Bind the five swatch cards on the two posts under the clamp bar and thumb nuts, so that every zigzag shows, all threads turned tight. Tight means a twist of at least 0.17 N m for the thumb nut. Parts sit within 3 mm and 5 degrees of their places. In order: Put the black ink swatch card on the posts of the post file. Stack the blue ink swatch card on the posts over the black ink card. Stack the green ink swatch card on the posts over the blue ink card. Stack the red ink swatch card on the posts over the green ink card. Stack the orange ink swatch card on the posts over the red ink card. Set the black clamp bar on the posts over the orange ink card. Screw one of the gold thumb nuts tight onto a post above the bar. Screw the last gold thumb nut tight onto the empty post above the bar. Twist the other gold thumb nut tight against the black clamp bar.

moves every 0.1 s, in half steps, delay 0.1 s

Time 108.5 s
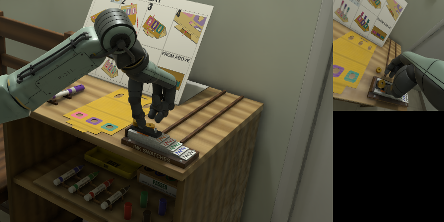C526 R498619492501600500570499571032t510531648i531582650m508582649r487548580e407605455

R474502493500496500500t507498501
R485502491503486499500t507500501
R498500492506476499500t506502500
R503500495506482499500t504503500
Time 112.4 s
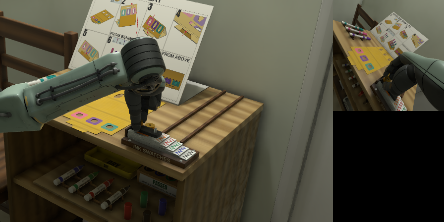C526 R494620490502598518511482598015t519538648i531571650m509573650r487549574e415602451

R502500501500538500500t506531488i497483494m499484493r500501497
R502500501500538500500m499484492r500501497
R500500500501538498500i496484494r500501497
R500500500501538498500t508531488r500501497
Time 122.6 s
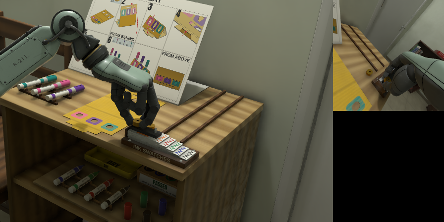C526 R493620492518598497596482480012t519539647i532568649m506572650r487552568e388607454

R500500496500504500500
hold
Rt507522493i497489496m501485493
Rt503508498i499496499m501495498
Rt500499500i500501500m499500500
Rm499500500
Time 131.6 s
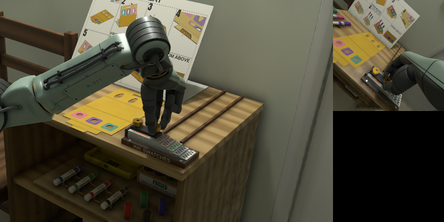C526 R504619484500600500542500591015t518538649i530572650m508572650r487552567e421600452

R500500500500538500500
R499498502500540500500
R500498500498540499500
R500500500498538499500
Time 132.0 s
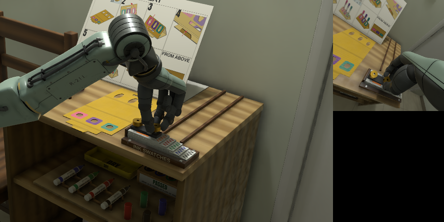C526 R504619484500600500567500574015t518538649i530572650m508572650r487552567e414603453

R498500499500538500500
R498498499500536500500
R500498500500522500500
hold
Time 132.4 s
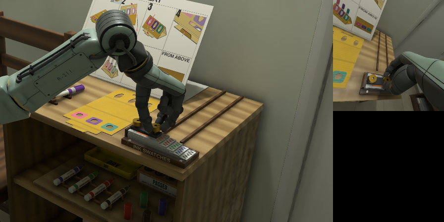C526 R504619484500600500584500554015t518538649i530572650m508572650r487552567e408604454

hold
R498500499498486499500t503515496i499492498m500492497
R498500499500474500500t501505499i500497499m500497499
R500502500500468500500t499500500i499500500m500501500
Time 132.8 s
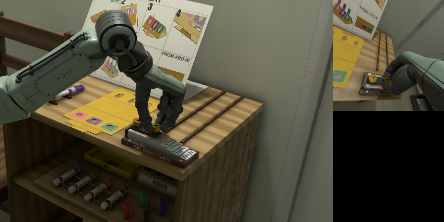C526 R504619484501600500581500559016t519538649i531572650m508572650r487552567e408604454

R502502501500470500500t499499500i499500500
R508502510500482500500i500501500m500501500
R514502518t499500500m500501500
R509502524t499500499i500503500m500503500
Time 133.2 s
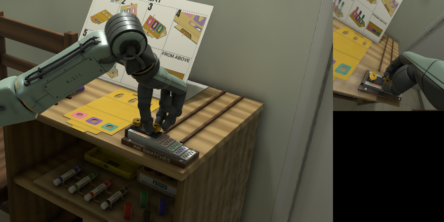C526 R505619485501600500570500572023t519531650i530573650m508573650r487552567e412603453

R501502529500500500500t500501499i500507500m500508500r500498503
R503500530t502502498i500509500m500509500r500497507
R510498530t504506498r500497509
R519498523t503509498r500498508
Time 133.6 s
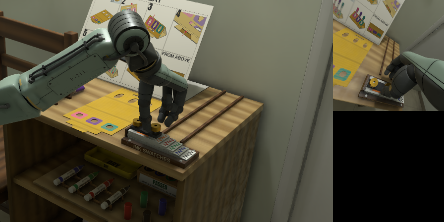C526 R506619490500600499570500572041t519521650i531581650m508581650r487550572e413603455

R527498514t500511498r500499505
R528500504t497510498r500500503
R529500492r500500502
R523500481t493503499
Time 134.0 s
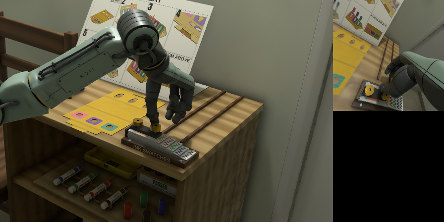C526 R510619493500600500570500572031t525533647i531583650m508583650r487548579e417602456

R514500473t493499500
R504500472t493495501
R494500472t495492502
R481502477t497490502
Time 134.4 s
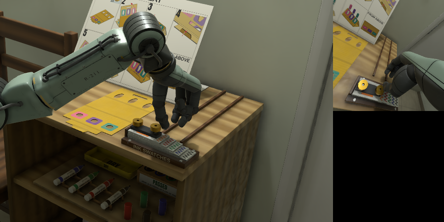C526 R513619489501600500570500572026t517538646i531583650m508583650r487548579e419601455

R474502484t500488503
R471502498t503488503
R471502508t505491502
R478500520t507496501
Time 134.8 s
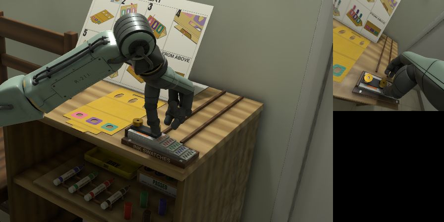C526 R508619486501600500570500572039t514525649i531583650m508583650r487548579e416602454

R487500525t506500500
R498500527t505503500
R508500526t503505500
R518500520t501507499
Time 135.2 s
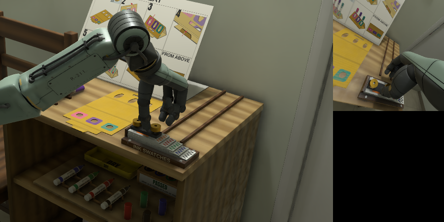C526 R506619491500600500570500572042t521522650i531583650m508583650r487548579e413603455

R523500512t499507499
R526500500t497507499
R527500491t495506499
R523500479t492504499
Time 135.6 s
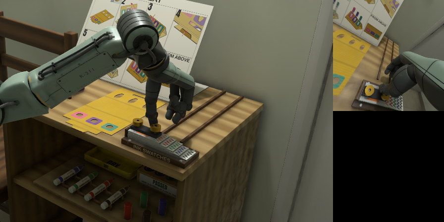C526 R510619493500600500570500571034t527529649i531583650m508583650r487548580e417602456

R515500472t491500500
R503502469t491496501
R492502471t493492501
R480502478t496490502
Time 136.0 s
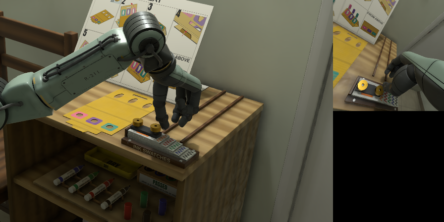C526 R513619489501600500570500571026t517538647i531583650m508583650r487548580e419601455

R474504484t499488502
R470504495t502489502
R470502507t505491501
R477500519t508496501
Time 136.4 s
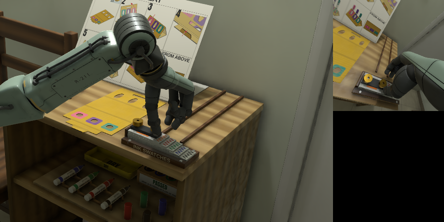C526 R508619486501600500570500572039t512525649i531583650m508583650r487548580e416602454

R485502524t508500500
R497502524t506504500
R506500525t503506499
R516498519t501507499
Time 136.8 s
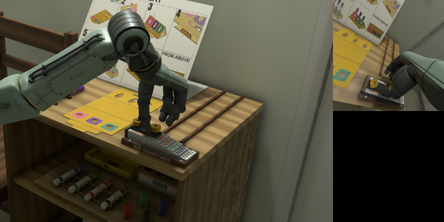C526 R506619491500600500570500572042t521522649i531583650m508583650r487548580e413603455

R523500512t499508499
R528500501t497507499
R527500491t495506499
R524500480t492505499
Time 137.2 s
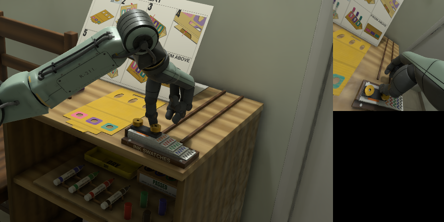C526 R510619493500600500570500571034t527530648i531583650m508583650r487548580e417602456

R515500472t491500500
R503502469t492496501
R490502470t494493501
R480502478t496491502
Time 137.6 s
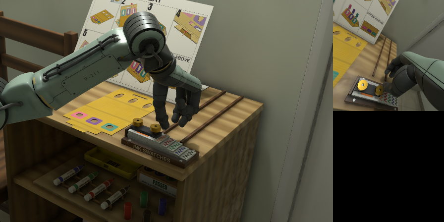C526 R513619488501600500570499571027t517537647i531583650m508583650r487548580e419601455

R473504486t500489502
R470504495t503489502
R471504505t506490502
R475502517t508495501
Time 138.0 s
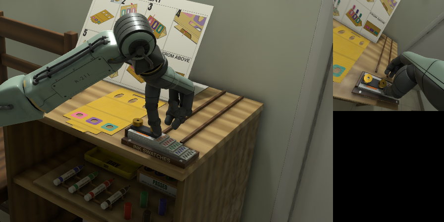C526 R508619486501600500570499572038t512526649i531583650m508583650r487548580e416602454

R484502526t508500501
R498500527t506504500
R509500524t504506500
R517500518t501507499
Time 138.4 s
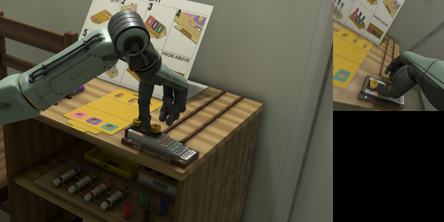C526 R506619491501600500570500572042t522522650i531583650m508583650r487548580e413603455

R521500511t499507499
R525500501t496507499
R527500491t495504499
R522500480t492503499
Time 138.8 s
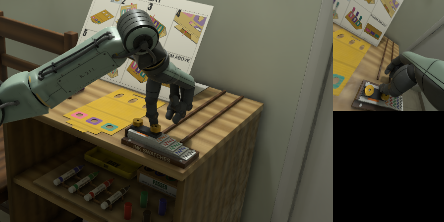C526 R510619493500600500570500571034t527530649i531583650m508583650r487548580e417602456

R514500473t491500499
R503502469t492496500
R492502471t494493501
R490502482t496490502
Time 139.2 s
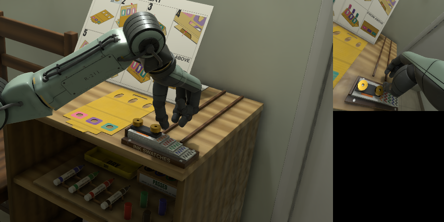C526 R513619489501600500570499571027t518537647i531583650m508583650r487548580e419601455

R494502491t499488502
Rt501489502
Rt503491501
Rt505494501
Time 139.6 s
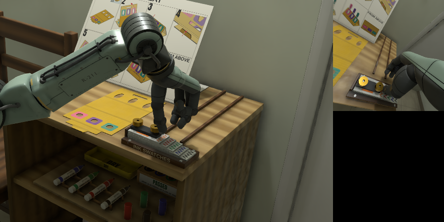C526 R513619487501600500570500572037t514527648i531583650m508583650r487548580e419601454

R487502494t506497501
R476502492t506499501
R472500499t507500501
R473500509t506502500
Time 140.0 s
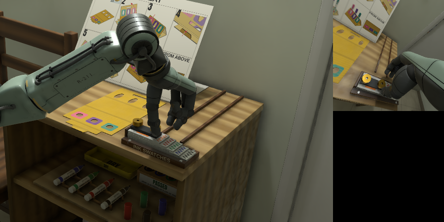C526 R510619486501600500570500572041t517523649i531583650m508583650r487548580e417602454

R480500518t505505500
R485502524t504506499
R499500525t502507499
R509500524t500507499
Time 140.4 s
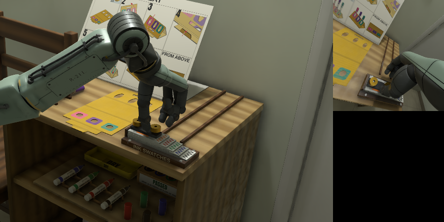C526 R506619490501600500570500572039t523525649i531583650m508583650r487548580e413603455

R516498519t498506499
R523500512t497505499
R526500500t496504499
R527500491t494502500
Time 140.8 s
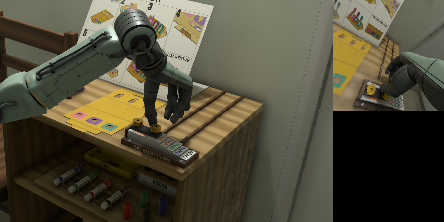C526 R509619494500600500570500572033t525531648i531583650m508583650r487548580e416602456

R522500480t493500500
R511500474t493497500
R501502472t495495501
R492502471t496492501
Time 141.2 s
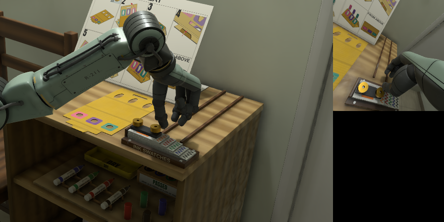C526 R513619490501600500570500571027t519537647i531583650m508583650r487548580e419601456

R481502477t498490502
R473502483t500489502
R470502495t503489502
R470504507t506491502
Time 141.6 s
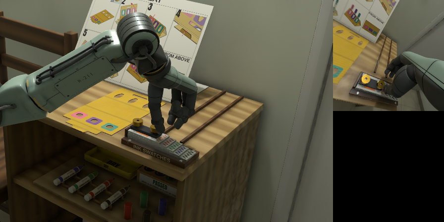C526 R510619486501600500570499572034t513530648i531583650m508583650r487548580e417602454

R477504519t508495501
R484502526t507500500
R496500526t505503500
R507500523t503506500
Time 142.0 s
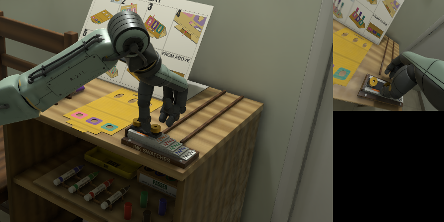C526 R506619490501600500570500572043t520521649i531583650m508583650r487548580e413603455

R517500518t501506499
R523500512t499507499
R527500502t497507499
R527500491t495505499
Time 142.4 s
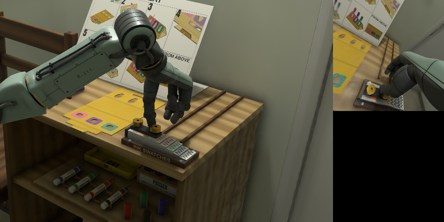C526 R509619494500600500570500572038t526526649i531583650m508583650r487548580e416602456

R522500480t492504499
R514500473t489501500
R503500469t491497500
R492502471t493493501
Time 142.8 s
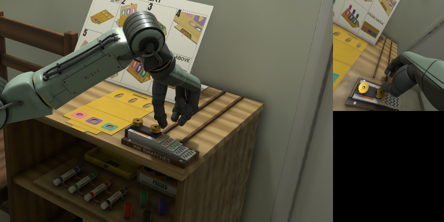C526 R513619490501600500570500571027t520537647i531583650m508583650r487548580e419601456

R481502477t495490501
R473502483t499489502
R470502495t502489502
R470502507t505491502
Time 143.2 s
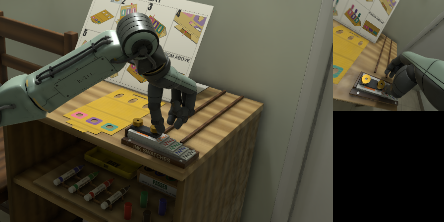C526 R510619486501600500570499571034t512530648i531583650m508583650r487548580e417602454

R477502519t507495501
R485504524t507500501
R497502524t506503500
R508500526t505506500
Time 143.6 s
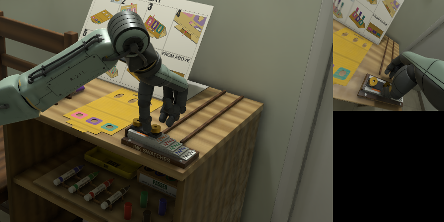C526 R506619489501600500570500572043t518521650i531583650m508583650r487548580e413603455

R518500520t503507499
R523500512t500508499
R525500501t497508499
R525500490t495506499
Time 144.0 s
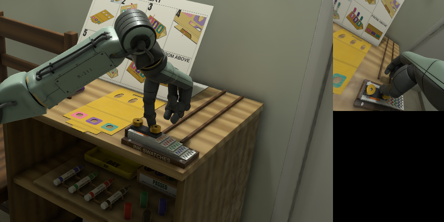C526 R509619494500600500570500572037t525527649i531583650m508583650r487548580e416602456

R523500479t493505499
R514500473t491501500
R502500471t492497500
R492502471t493494501
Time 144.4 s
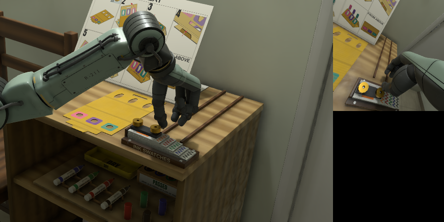C526 R513619490501600500570500571026t521537647i531583650m508583650r487548580e419601456

R481502477t495490501
R474500484t498488502
R470502495t502487502
R471504505t505489502
